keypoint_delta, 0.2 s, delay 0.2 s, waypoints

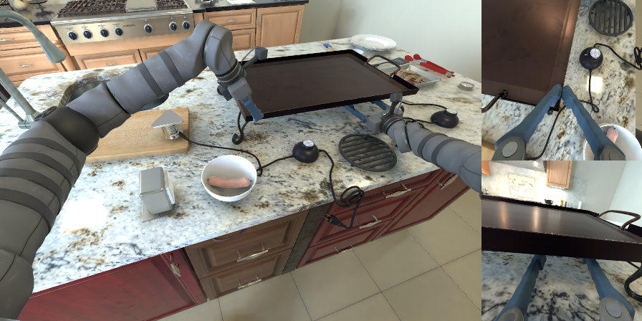R 462 448 744, -19 10 98, 93 -30 21, 72. L 49 380 559, 44 87 23, 31 9 -94, 2. Camera 513, 0 72 69, 100 0 0

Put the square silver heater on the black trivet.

R483503498495499496484496501 L506508501498499504501500495
